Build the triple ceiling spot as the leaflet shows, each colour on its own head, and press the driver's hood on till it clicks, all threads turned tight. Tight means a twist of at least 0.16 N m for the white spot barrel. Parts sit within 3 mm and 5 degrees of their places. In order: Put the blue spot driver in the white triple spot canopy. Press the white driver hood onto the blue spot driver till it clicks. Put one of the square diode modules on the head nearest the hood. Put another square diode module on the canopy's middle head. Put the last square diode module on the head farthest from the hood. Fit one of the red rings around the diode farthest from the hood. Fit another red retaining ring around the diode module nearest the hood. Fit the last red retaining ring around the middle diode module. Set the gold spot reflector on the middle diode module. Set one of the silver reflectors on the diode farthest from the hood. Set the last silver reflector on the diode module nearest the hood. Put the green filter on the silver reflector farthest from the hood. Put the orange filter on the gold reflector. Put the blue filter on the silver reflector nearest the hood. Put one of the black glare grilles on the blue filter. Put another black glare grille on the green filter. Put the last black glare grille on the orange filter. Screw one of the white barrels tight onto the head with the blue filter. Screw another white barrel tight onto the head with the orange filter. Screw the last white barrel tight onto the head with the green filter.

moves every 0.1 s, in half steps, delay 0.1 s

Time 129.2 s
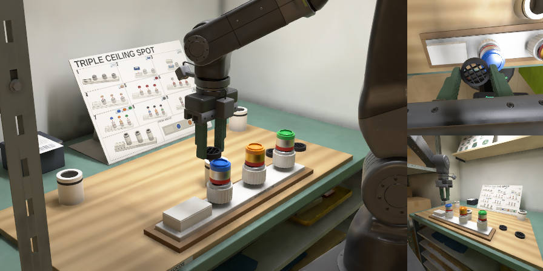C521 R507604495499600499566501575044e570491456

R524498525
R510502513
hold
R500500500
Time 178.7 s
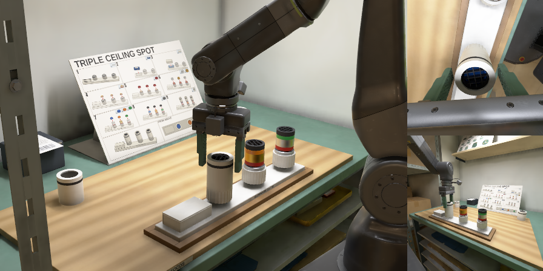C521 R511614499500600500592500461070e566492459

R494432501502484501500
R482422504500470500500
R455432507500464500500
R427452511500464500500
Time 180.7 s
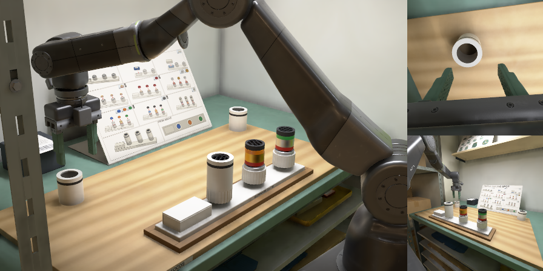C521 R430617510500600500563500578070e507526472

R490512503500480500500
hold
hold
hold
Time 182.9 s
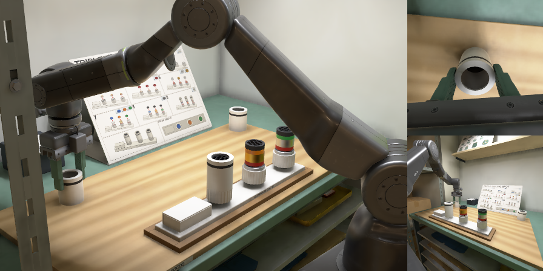C521 R427631510500600500553500585055e503532473

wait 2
R512478501
R525458503500498500500
R552448507500490500500
R578450508500482500500
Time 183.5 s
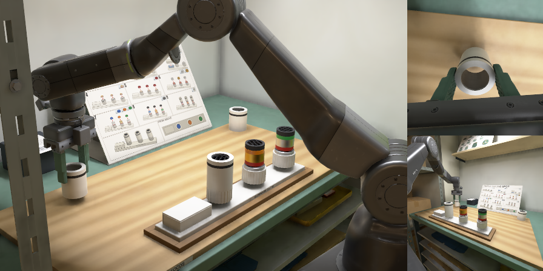C521 R433624511500600500550500587055e508525473

R596452512500478500500
R603458512501476498500
R606462512501476498500
R608464513500478500500
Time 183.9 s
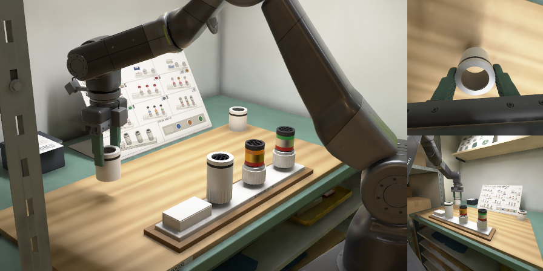C521 R452616513499600500536500593055e520514472

R608464513498478499500
R608466513500478497500
R608466513501478498500
R608466513500476500500
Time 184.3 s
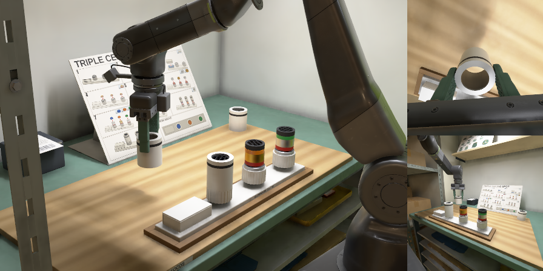C521 R478608516500600500518500598055e542501470

R608464513500476500500
R605466513501478498500
R606466512501478498500
R608466513500478497500
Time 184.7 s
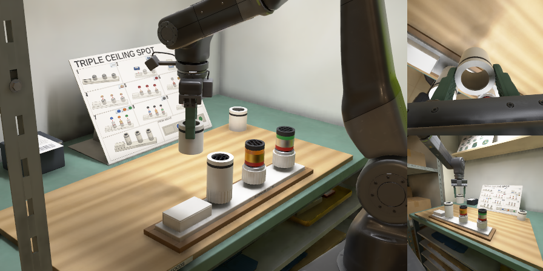C521 R501601519499600500500500600055e560494466

R608466513500478497500
R603468512500476500500
R594472510500476500500
R580480510501478498500
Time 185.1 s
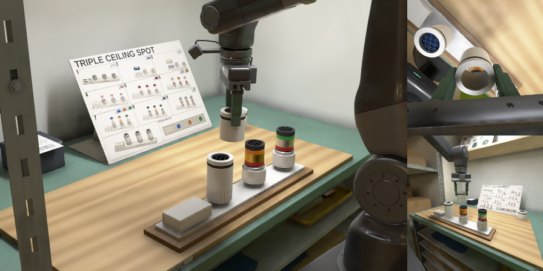C521 R523595521499600500482500598055e575490460

R557492507501478498500
R536502505501478498500
R518506503
R504502501500496500500
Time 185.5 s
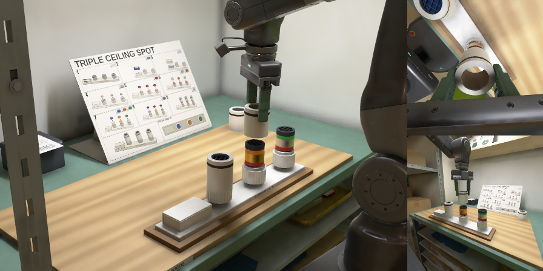C521 R532594523500600500469500595055e579490457

hold
R500498500
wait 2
R500500500
R497500500
hold
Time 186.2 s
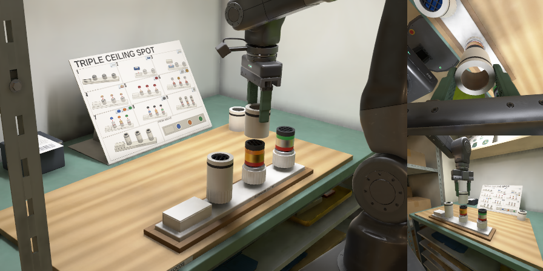C521 R532594523500600500468500595055e579490457

hold
hold
R501510498
R501522498
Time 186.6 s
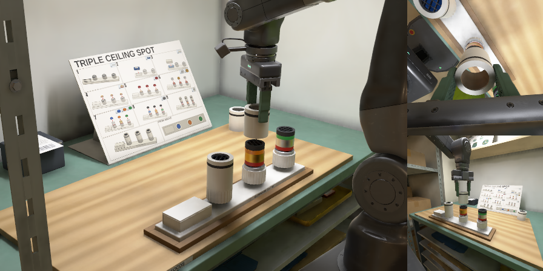C521 R531595523499600500468500595055e579490458

R501526498
R501526498
R501534498
R501542498
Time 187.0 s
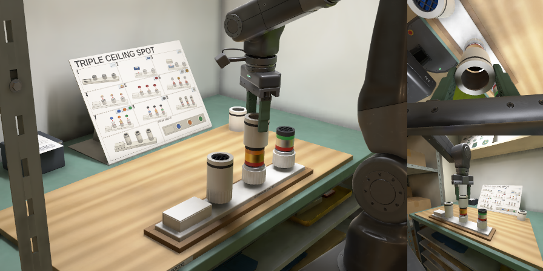C521 R532601523500600500468500595055e576490460

R500542500
R500538500
R501532498
R501524498
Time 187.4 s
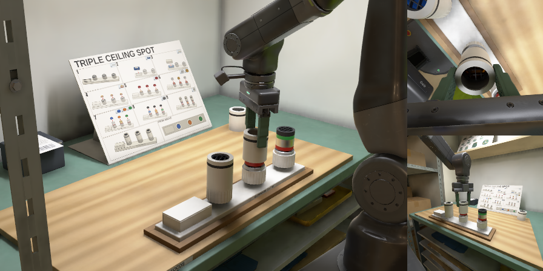C521 R532610523500600500468500595055e572491464

R501516498
R501510498
R500506500
hold
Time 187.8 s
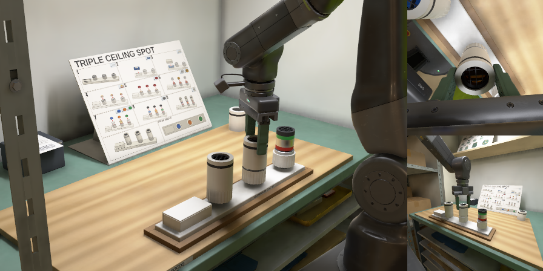C521 R532613523500600500468500595055e569492466

hold
R500498500500500500500
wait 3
R500500500500544500506
R500502500500586500500
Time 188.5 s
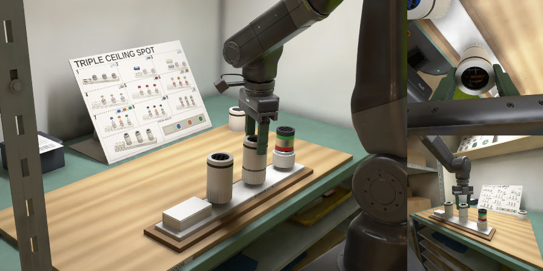C521 R532613523500600500481500598055e569492466

R500502500500602500500
R500502500500604500500
R500502500500604500500
R500502500500602500500
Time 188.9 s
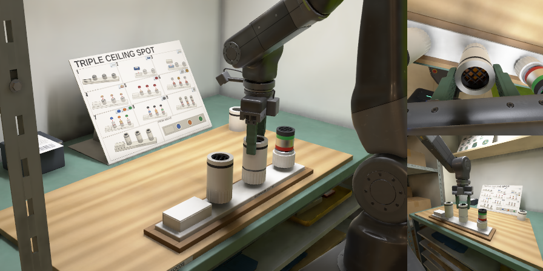C521 R532613522500600500555500583055e569492466

R500502500500602500500
R502502501500604500500
R502502501500604500500
R502502501500602500500
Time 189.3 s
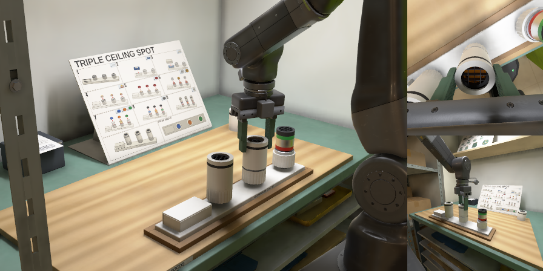C521 R531613522500600500598500520055e569492466

R502502501500602500500
R502502501500604500500
R502502501500604500500
R502502501500604500500
